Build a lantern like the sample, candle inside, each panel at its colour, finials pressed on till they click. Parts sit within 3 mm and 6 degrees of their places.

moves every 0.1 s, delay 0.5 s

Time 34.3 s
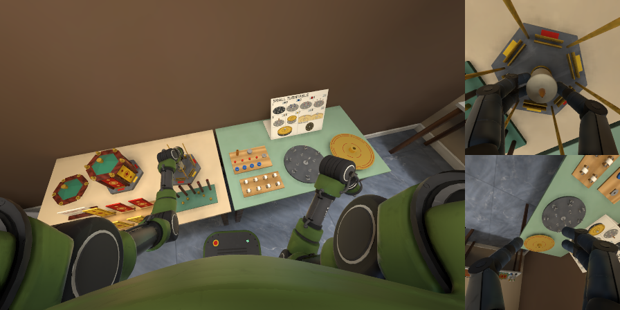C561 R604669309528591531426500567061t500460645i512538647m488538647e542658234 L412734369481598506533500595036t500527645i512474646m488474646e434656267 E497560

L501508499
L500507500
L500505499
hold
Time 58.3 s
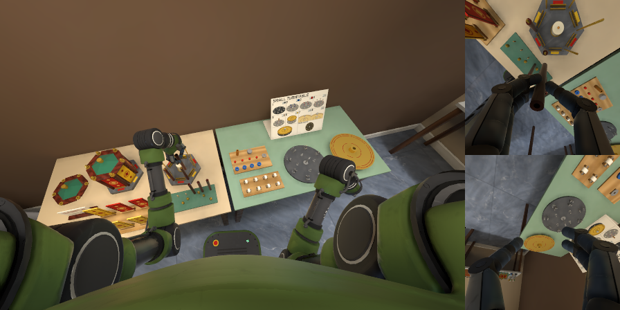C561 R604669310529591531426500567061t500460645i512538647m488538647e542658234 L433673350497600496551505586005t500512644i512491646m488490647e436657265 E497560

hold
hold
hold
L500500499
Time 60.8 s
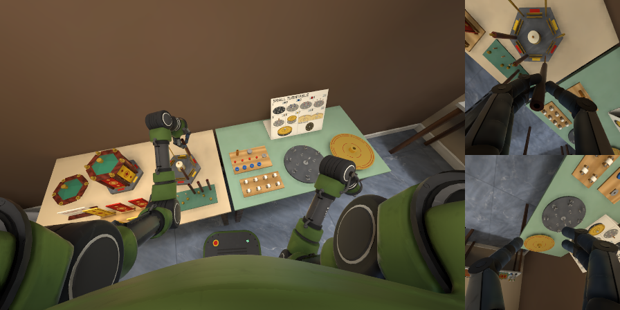C561 R604669309528591531426500567061t500460645i512538647m488538647e542658234 L434682370498600496551505586005t500512644i512491646m488490647e435653276 E497560

L499565499
L500554498
L500540499
L500523499t500498499i500501499m500502499
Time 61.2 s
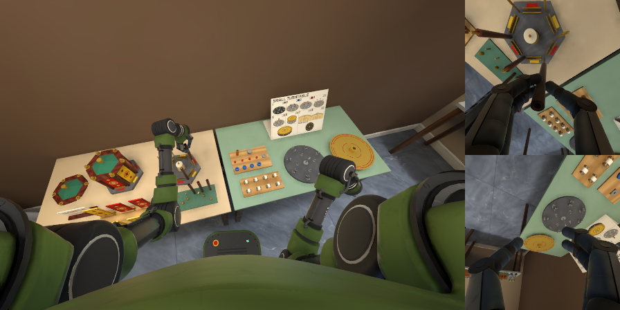C561 R604669309528591531426500567061t500460645i512538647m488538647e542658234 L434698371498600495551505586005t500512644i512491646m488490647e435654273 E497560

L500512499t500505500i500493500m500494499
Lt500510501i500488500m500489500
L500500499t500511501i500487501m500488500
L500490499t500507501
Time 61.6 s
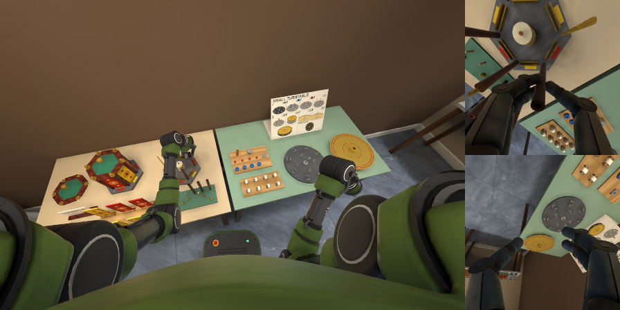C561 R604669309528591531426500567061t500460645i512538647m488538647e542658234 L434719371498600495551505586005t500512644i512491646m488490647e436655273 E497560

L500478499i500496500m500496500
L500462499i500499500m500499500
L500450498
L500441495
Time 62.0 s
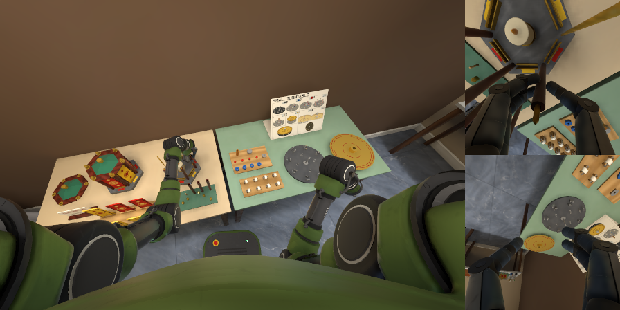C561 R604669309528591531426500567061t500460645i512538647m488538647e542658234 L434723371498600496551505586018t500518645i512483646m488483646e435654273 E497560

L500440489
L501448473
L503460455
L504477440
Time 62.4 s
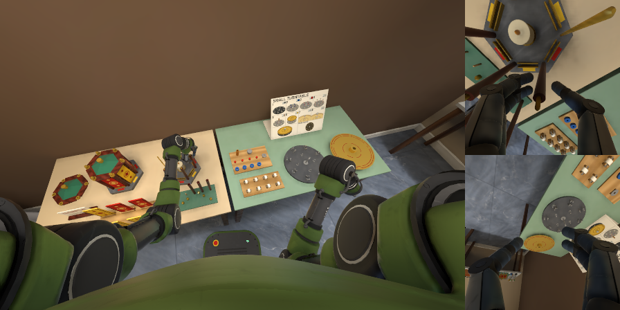C561 R604669309529591531426500567061t500460645i512538647m488538647e542658234 L434716371498600496551504586029t500523646i512478647m488478646e436655272 E497560

L505490433
L504506432499500501500
L504518435
L504530441
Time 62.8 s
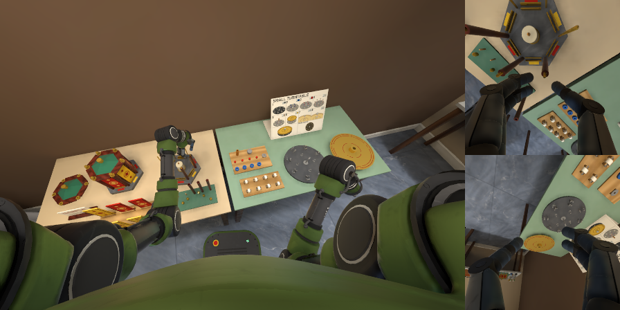C561 R604669309529591531426500567061t500460645i512538647m488538647e542658234 L434697366498600497551504586029t500523646i512478647m488478646e436656266 E497560

L504537449
L503537462
L501531476500501500500
L500520488
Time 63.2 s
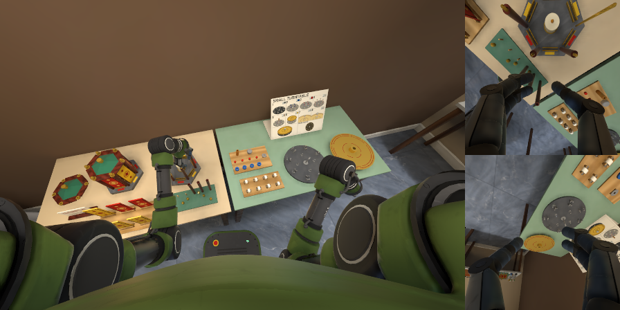C561 R604669309528591531426500567061t500460645i512538647m488538647e542658234 L436694346498600497551504586029t500523646i512478647m488478646e438659247 E497560

hold
hold
hold
hold
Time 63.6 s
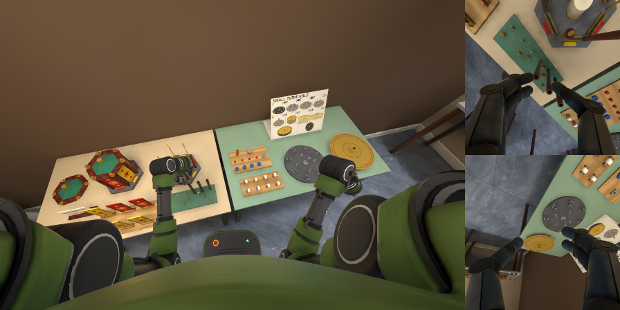C561 R604669310528591531426500567061t500460645i512538647m488538647e542658235 L437706330497600496551505586029t500523646i512478647m488478646e440659231 E497560

L500508499
L500518499t500496500i500504500m500504500
L500531500500499499500t500495500i500505500
L500539500t500495500i500505500m500504500
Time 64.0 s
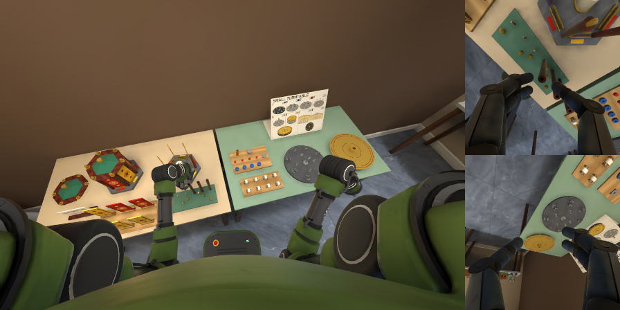C561 R604669310528591531426500567061t500460645i512538647m488538647e542658234 L437709328497600496552505586029t500523646i512478647m488478646e441658230 E497560

L500538500t500495500i500505500m500504500
L500530499t500495500i500505500m500504500
L500518499t500495500i500505500m500504500
Lt500495500i500505500m500504500
